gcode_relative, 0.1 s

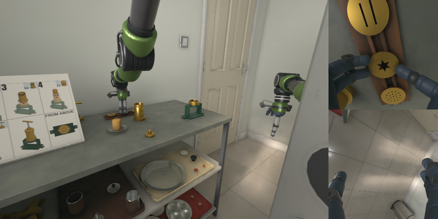R 445 -428 774, 39 -22 -89, 74 -51 45, 126, tips 0 -75 146, 12 74 147, -12 74 147. L 724 359 796, 0 0 -100, 100 0 0, 38, tips 0 28 129, 12 -27 131, -12 -27 131. Base. Camera -187 296 1093, 93 -19 -30, -20 -98 0

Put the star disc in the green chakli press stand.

T2 G91 G1 X0.0 Y0.0 Z0.0 A0.0 B0.0 C0.0 S21.6
